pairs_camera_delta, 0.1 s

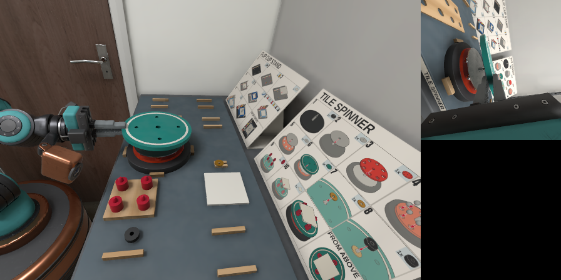R -244 -31 538, 96 -2 29, 15 -81 -56, 11. Base. Camera 422, 7 -80 -59

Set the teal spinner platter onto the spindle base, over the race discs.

position x=+0 y=+12 z=+8 rotation rx=+0.7 ry=+1.3 rz=-1.0 grip=-10 | base forward=+0 left=+0 turn_left=+0.0
